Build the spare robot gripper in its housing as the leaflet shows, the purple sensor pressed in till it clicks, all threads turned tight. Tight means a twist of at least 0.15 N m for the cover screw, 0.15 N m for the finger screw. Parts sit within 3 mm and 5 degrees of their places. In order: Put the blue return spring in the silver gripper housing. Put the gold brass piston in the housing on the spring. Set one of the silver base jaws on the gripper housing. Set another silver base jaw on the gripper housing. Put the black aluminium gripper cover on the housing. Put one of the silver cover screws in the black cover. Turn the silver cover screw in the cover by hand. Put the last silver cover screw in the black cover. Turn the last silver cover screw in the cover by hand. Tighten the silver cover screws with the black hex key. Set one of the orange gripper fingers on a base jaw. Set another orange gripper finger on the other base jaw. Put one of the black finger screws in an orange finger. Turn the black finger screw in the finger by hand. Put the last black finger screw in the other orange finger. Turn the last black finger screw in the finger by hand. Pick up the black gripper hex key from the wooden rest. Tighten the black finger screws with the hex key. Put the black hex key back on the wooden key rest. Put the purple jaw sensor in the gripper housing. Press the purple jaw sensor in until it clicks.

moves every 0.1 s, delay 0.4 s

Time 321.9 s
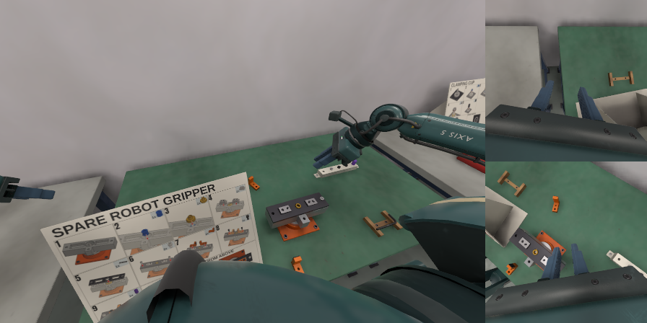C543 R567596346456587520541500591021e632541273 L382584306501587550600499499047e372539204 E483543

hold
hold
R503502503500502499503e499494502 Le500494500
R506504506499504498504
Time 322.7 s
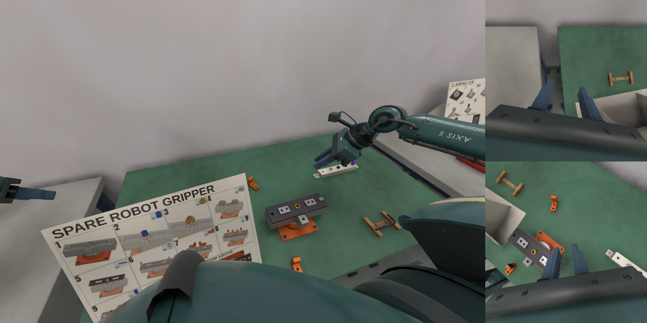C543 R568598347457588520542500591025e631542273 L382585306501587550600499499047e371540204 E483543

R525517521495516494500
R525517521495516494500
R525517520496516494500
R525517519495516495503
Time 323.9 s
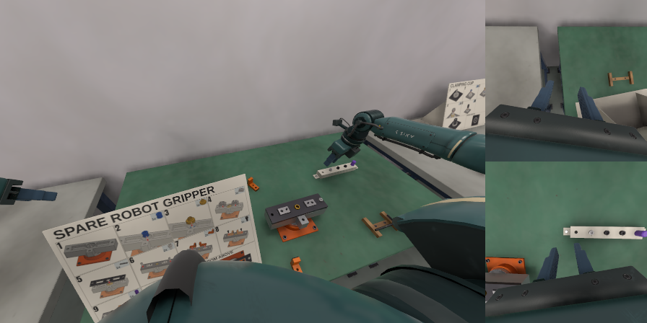C543 R597618370490598516588501547031e623549290 L382586306501587550600499500047e371540204 E483543

R514520511494514498500
R510519507495512498500
R505515503496508498500
R502510500498505499500
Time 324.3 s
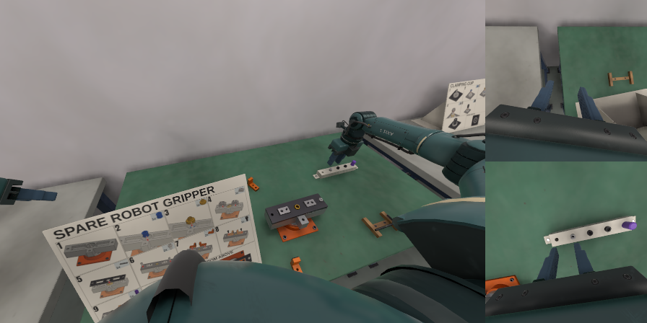C543 R608627379497600506597501522031e612555303 L382586306501587550600499500047e371540204 E483543

R501505500
R500502500500501500500
hold
hold
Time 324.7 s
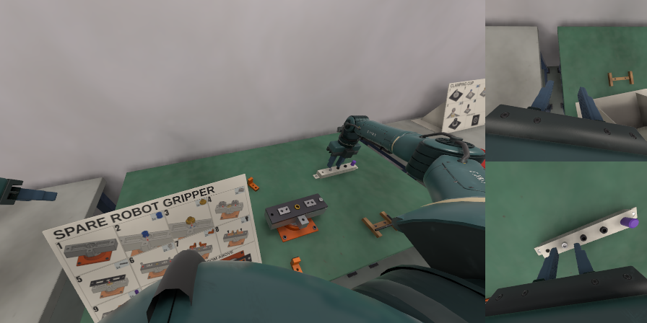C543 R611634380500600500600500509031e605559308 L382586306501587550600499500047e371540204 E483543

hold
hold
R501499500
R503498500
R503498501
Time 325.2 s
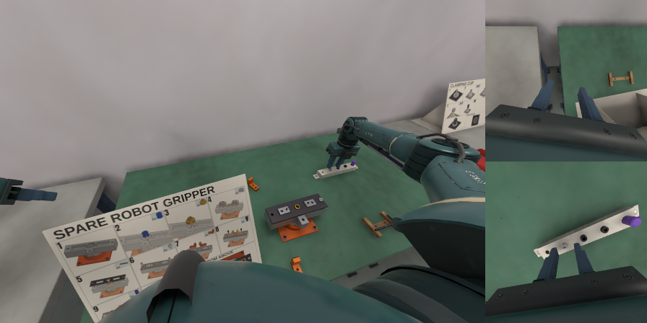C543 R611634380500600500600500508031e604559308 L382586306501587550600499499047e371540204 E483543

hold
R500500500
hold
hold
R499502500
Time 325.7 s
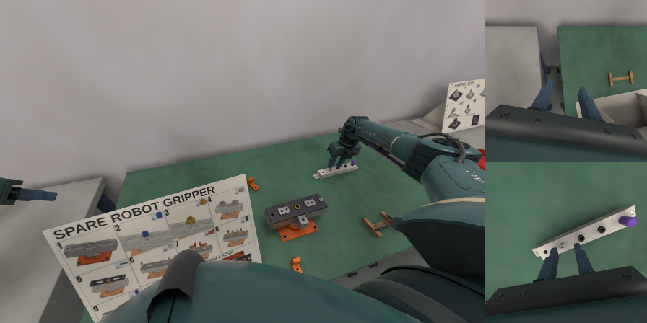C543 R612633380500600500600500508031e604559309 L382586306501587550600499499047e371540204 E483543

R499505500
R498508499
R498510498
R497511499
R498511500500499499500
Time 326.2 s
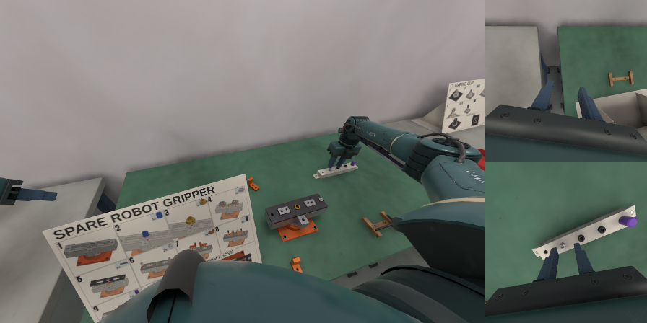C543 R612634380500600500600500508031e604560309 L382586306501587550600499499047e371540204 E483543

R499508500
R500505499500500500500
hold
hold
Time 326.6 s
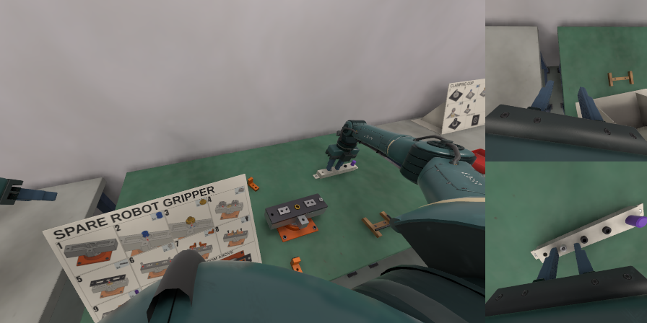C543 R611638380500600500600500508031e603562309 L382586306501587550600499499047e371540204 E483543

R500504500499500500469
hold
hold
hold
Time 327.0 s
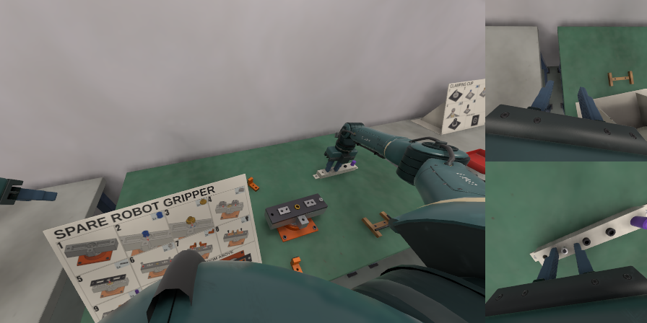C543 R611639380500600501600500509031e603562309 L382586306501587550600499499047e371540204 E483543

hold
hold
hold
hold
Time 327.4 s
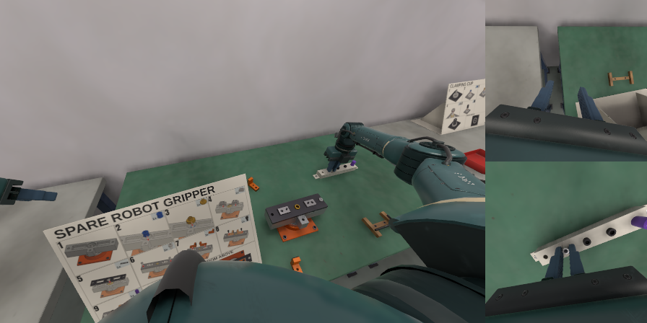C543 R611639380500600500600500509012e602562310 L382586306501587550600499499047e371540204 E483543

R501499500
R501494499
R499486498500499500500
R496479496500498500500
R487477490500495500500e519483488
R479478483500492500500
R470483475500489500500
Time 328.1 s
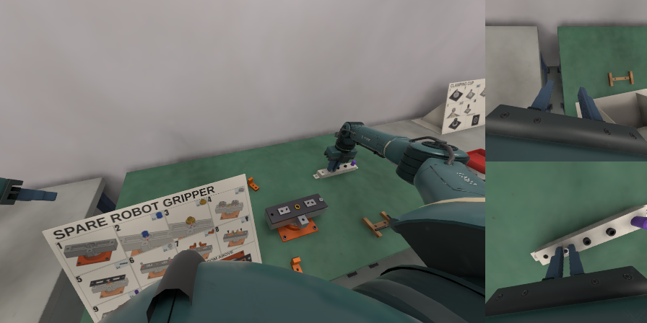C543 R610638379500600500600500509012e604561308 L382586306501587550600499499047e371540204 E483543

R463487470500487500500
R459489468500485501500
R458490467499485501500
R458491466499485500500
